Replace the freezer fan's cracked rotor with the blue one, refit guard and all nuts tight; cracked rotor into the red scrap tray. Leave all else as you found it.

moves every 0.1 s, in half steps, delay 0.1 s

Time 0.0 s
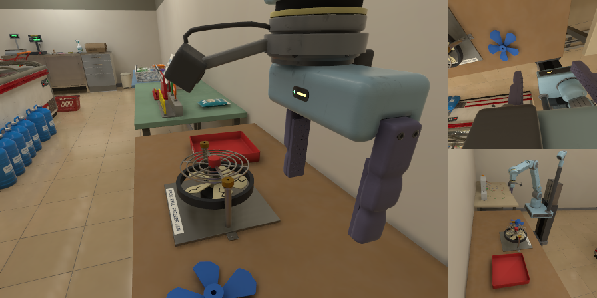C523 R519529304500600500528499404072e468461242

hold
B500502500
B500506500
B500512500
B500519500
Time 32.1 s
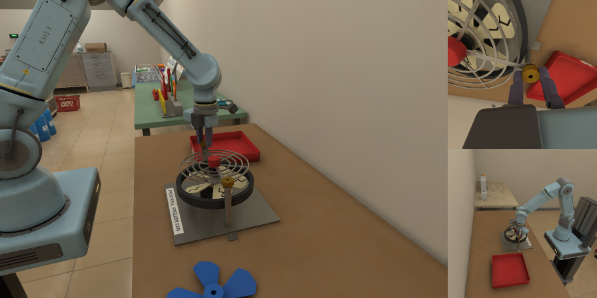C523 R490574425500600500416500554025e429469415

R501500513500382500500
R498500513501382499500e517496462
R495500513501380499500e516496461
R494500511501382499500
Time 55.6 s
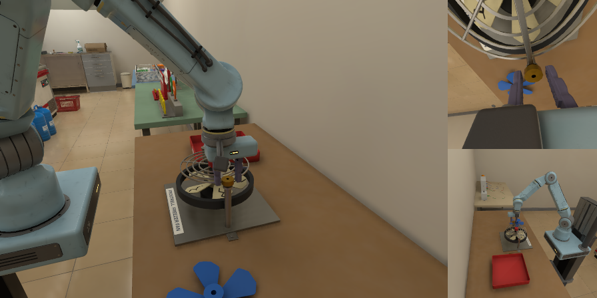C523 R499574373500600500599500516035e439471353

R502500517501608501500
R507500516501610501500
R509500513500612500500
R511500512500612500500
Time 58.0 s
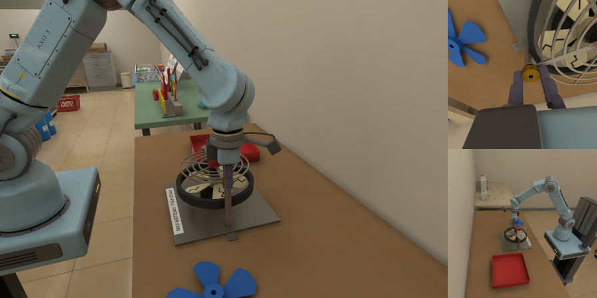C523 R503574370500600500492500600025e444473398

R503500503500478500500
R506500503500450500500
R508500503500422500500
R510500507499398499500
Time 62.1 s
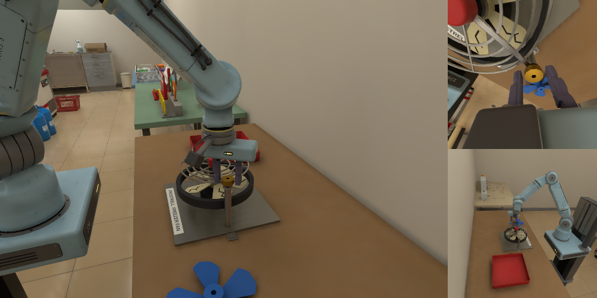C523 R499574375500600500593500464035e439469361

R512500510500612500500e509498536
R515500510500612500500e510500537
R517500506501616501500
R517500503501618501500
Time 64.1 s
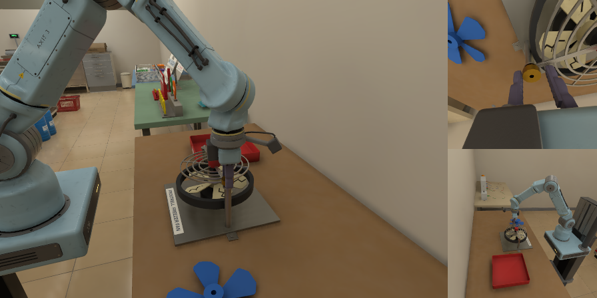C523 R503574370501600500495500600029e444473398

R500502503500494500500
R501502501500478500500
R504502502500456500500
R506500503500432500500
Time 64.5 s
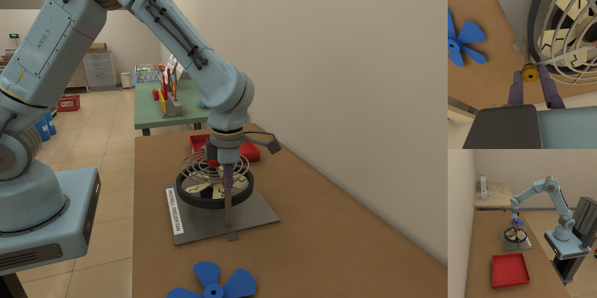C523 R503574370501600500489500599025e444473398

R508500506500408500500
R510500507500392500500e500494459
R508500509499386499500e499494458
R505500512499386499500e498494463
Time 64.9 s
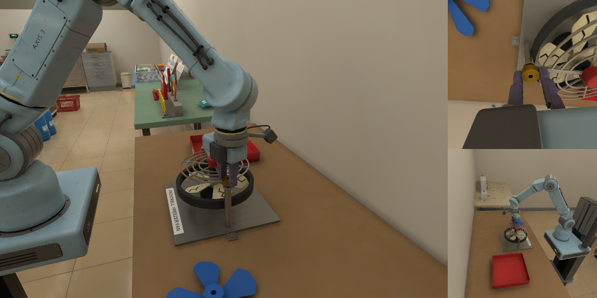C523 R505574372500600500425500566025e444471389

R504500513499386499500
R501500513499386499500
R498500513499388499500
R497500511499390499500
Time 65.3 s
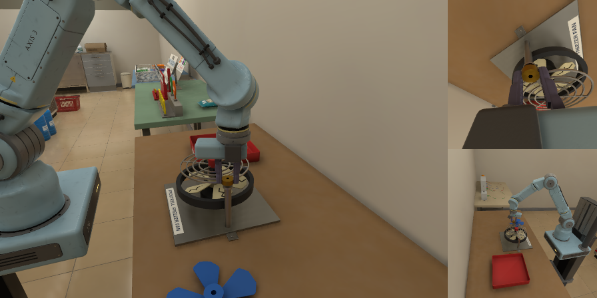C523 R506574374500600500401500485025e444470382

R494500511500388497500
R493500510500388497500
R490500507500388500500
R490500504500388500500
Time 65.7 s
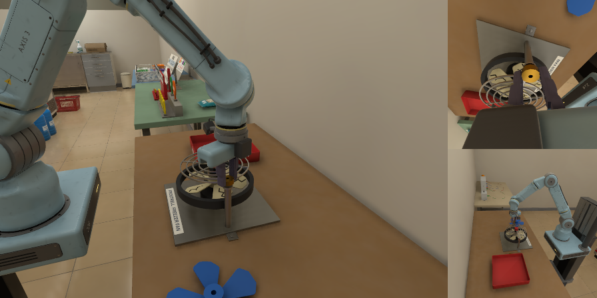C523 R504574376500600500445500416025e442470376

R489500502501386499500
R489500500501388499500e490498460
R490498498500388497500e492500459
R490498495501388499500
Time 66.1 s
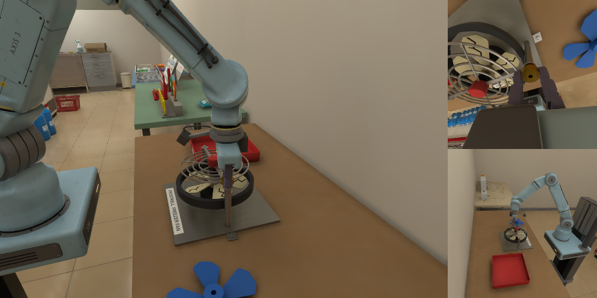C523 R502574377500600500527500404025e441469368

R492498494501386499500
R493496493500388497500
R495496491500388497500
R496496490501394499500
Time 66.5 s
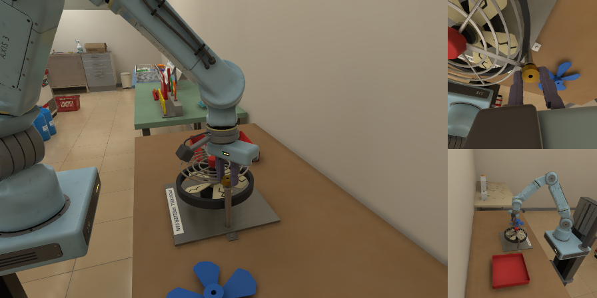C523 R500574375500600500585500448025e440470362

R499496493501410499500
R500496494500434497500
R500498497500468500500
hold
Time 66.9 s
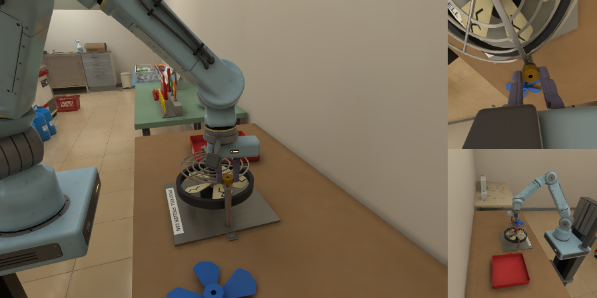C523 R500573373501600500599499512025e439471355

hold
R500492500
R501484501
R517482509
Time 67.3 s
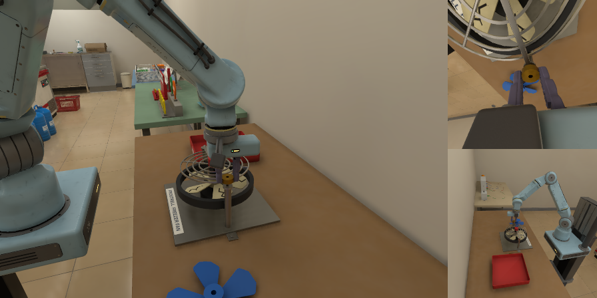C523 R500573373500600500599500516025e439471355

R536486518500504500500
R567490536500514500500
R590492550500524500500
R604502556500530500500
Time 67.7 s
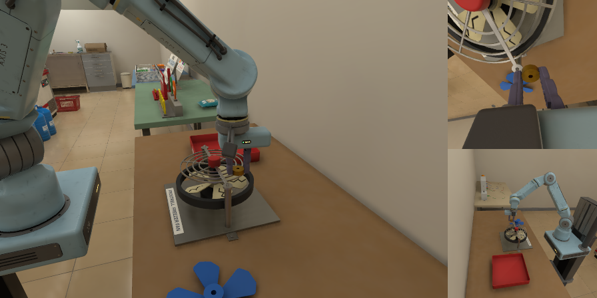C523 R508569377500600500599500511025e443473357

R607512556500532500500
R599536553500532500500e581576540
R588562547500534497500
R564590533500534497500
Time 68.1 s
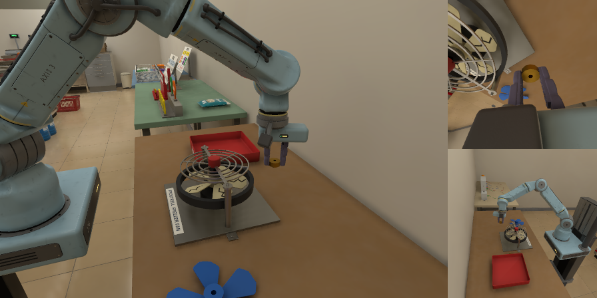C523 R533574391499600500599501484025e464492368

R543608523500532500500
R524614511500528500500
R510604505500522500500
R501574501
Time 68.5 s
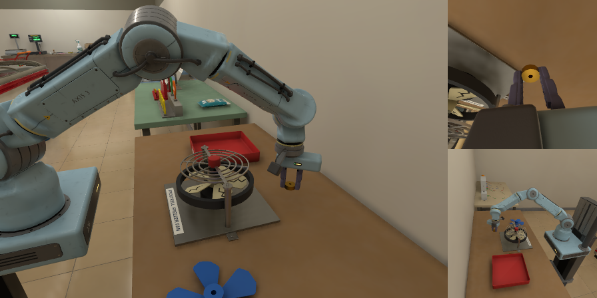C523 R541594395499600500594501465025e473504373

R501546499
R500520497
hold
hold
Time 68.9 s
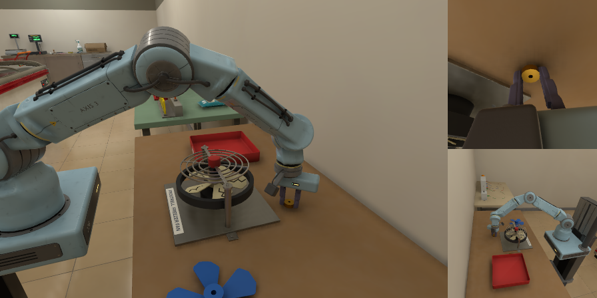C523 R541605395500600500592500460025e476511373

R499502499500500500510
hold
hold
hold
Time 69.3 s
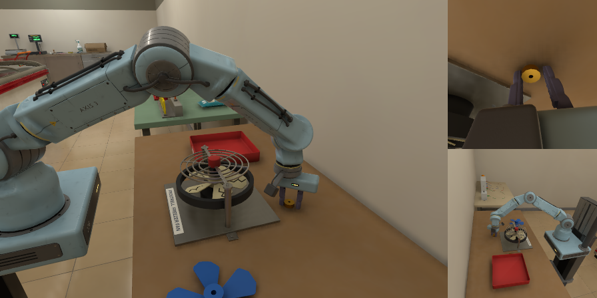C523 R541606395500600500592500460035e476510373

R499490501
R496474504
R494446503500508500507
R496418501500520500500
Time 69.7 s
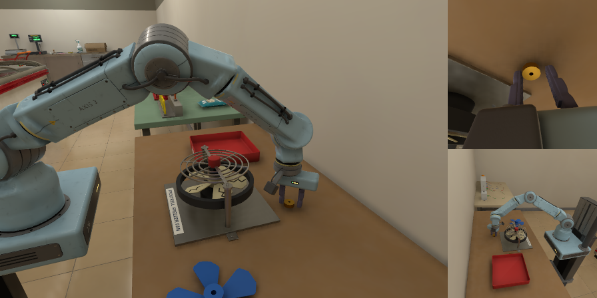C523 R541603395500600500592500460035e475509373

R493400501500530500500
R487392504500536500500e463438504
R473394506500540500500e455434504
R456402508500540500500
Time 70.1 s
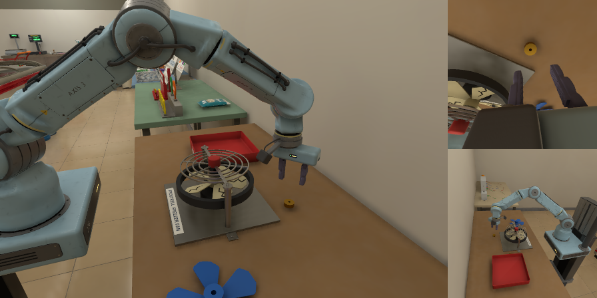C523 R539583396501600500582500442042e468496374

R433420513500538500500
R413440518500540503500
R399466521500540503500
R395488522500538500500
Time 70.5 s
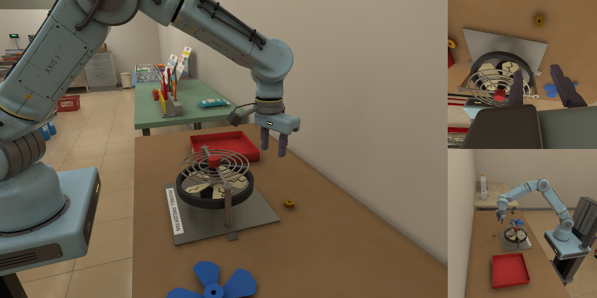C523 R522564399501600500557500418042e450476377

R392498522500536500500
R396504520500534503500
R410510518500528503500
R440516512500514500500
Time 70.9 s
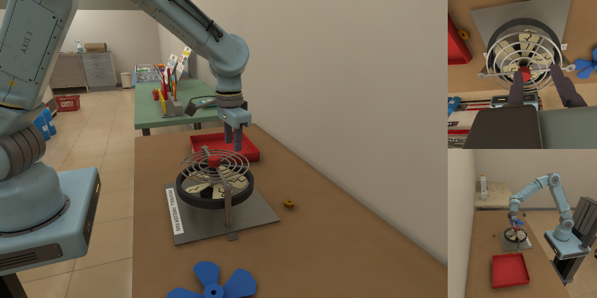C523 R500564404500600500533500406042e435465381

R470514506
R489508502
R497504500
R500502500
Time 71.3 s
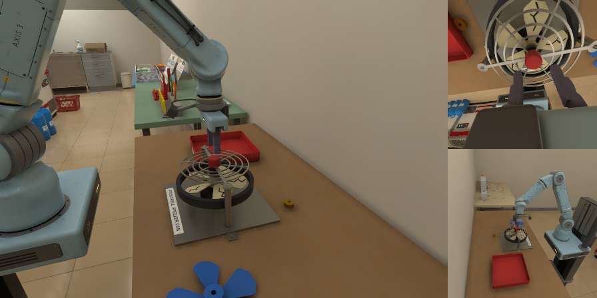C523 R493566405501600500529500404042e433464382

hold
hold
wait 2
R500514500
R500526500
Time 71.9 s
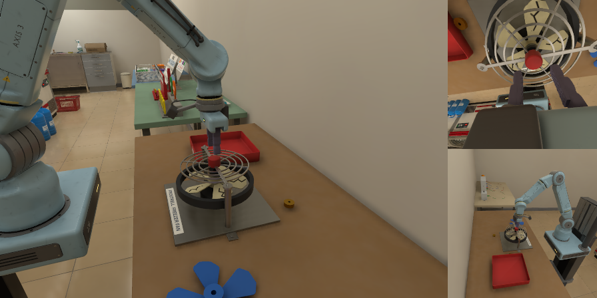C523 R493566405501600500530500405042e433464382

R501536499
R501536499
R500528497
R502514496500502500480
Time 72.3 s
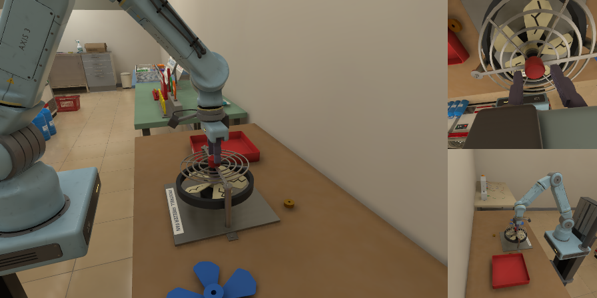C523 R494574405500600500530500405042e438467382

R502506493
R503502494500500500500
hold
hold
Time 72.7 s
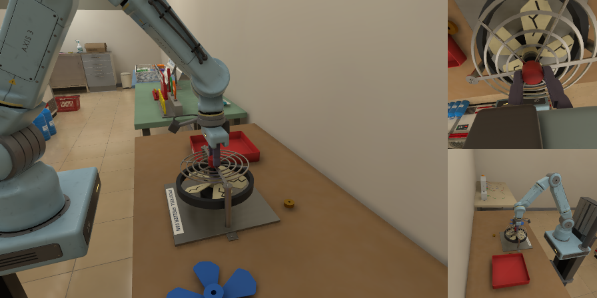C523 R494575404500600500529500404031e439467382

hold
R501492499
R499482499
R499472499
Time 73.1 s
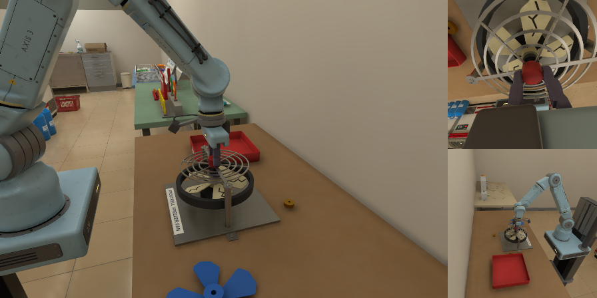C523 R494574403500600500529500404030e439467382

R501468499
R513472488
R529480473
R553488448500506500500
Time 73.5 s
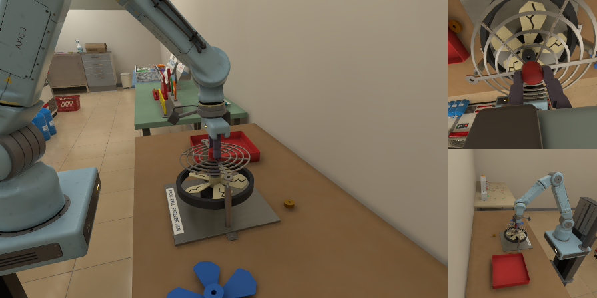C523 R495569402500600500529500404030e436465381

R572494427500512500500
R582496418500514500500
R586498414500516500500e551538458
R585500412500518500500
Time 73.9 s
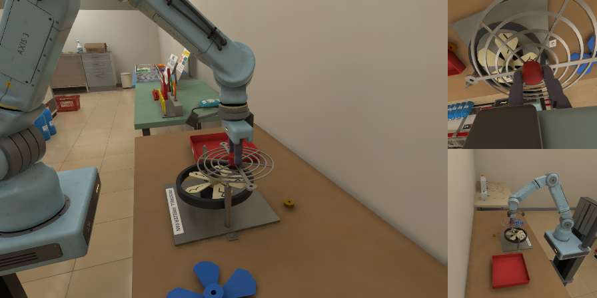C523 R512567386500600500521500402030e446472372

R585500412500518500500
R586504414499516499500
R582514418499516499500
R573542426500516500500
